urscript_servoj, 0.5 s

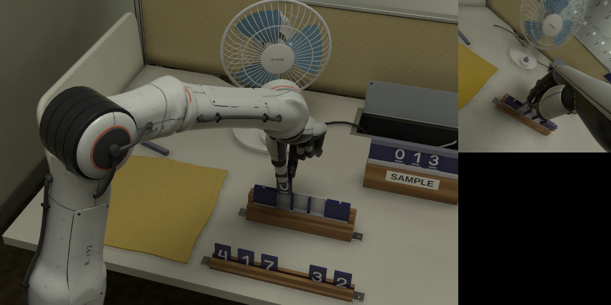R joints 10 9 107 20 38 -59, 657 -28 139, 2 -1 -100, 95 30 1, 0, tips 22 56 176, 34 77 178, 10 77 177, -15 60 79, -31 60 72. Torso joints 359. Base. Camera -326 -580 1046, 65 46 -60, 57 -82 -1
servoj([0.1789, 0.1514, 1.8716, 0.3525, 0.6672, -1.0243])
rq_move(255)
set_thumb([0.022, 0.056, 0.176])
set_index([0.034, 0.077, 0.178])
set_middle([0.010, 0.077, 0.177])
set_ring([-0.015, 0.060, 0.079])
set_little([-0.031, 0.060, 0.072])
set_torso([0.359])
set_base([0.000, 0.000, 0.0000])

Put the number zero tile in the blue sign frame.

servoj([0.1917, 0.1589, 1.8722, 0.3781, 0.6744, -1.0379])
set_thumb([0.023, 0.070, 0.171])
set_index([0.032, 0.070, 0.175])
set_middle([0.009, 0.070, 0.174])
set_little([-0.030, 0.059, 0.072])
